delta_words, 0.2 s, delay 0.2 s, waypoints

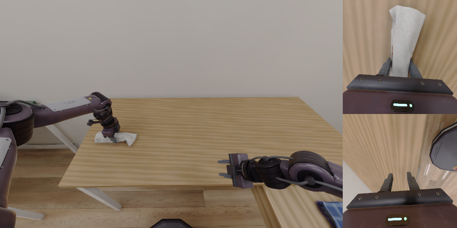R 215 550 221, -34 85 40, 0 42 -91, 38. L -330 643 441, 0 100 0, -2 0 100, 46. Base. Head 0 45. Camera 1481, 0 71 70, 100 0 0

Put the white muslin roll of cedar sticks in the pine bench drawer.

R right 0 L right 3 up 26 near 3 tipaway 0 close 2 B500500500 E500500
